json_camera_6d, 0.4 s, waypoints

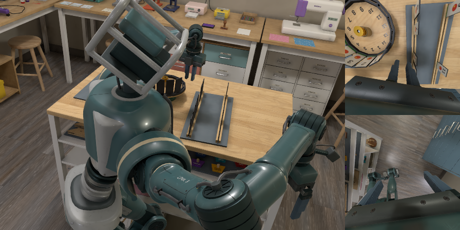R 269 197 792, -7 83 55, 29 55 -78, 110. L 79 -174 1464, -9 82 57, 87 34 -35, 19. Base. Camera 835, 7 -83 -55
{"right": {"position": [0.269, 0.197, 0.792], "rotation": [0.954, -0.105, 0.280, 0.291, 0.548, -0.785], "gripper": 0.110}, "left": {"position": [0.079, -0.174, 1.464], "rotation": [0.481, -0.468, 0.741, 0.872, 0.340, -0.352], "gripper": 0.019}, "base": [0.000, 0.000, 0.000]}

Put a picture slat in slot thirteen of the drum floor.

{"right": {"position": [0.269, 0.197, 0.792], "rotation": [0.954, -0.104, 0.280, 0.290, 0.548, -0.785], "gripper": 0.110}, "left": {"position": [0.120, -0.106, 1.464], "rotation": [0.226, -0.527, 0.819, 0.972, 0.179, -0.153], "gripper": 0.019}, "base": [0.000, 0.000, 0.000]}
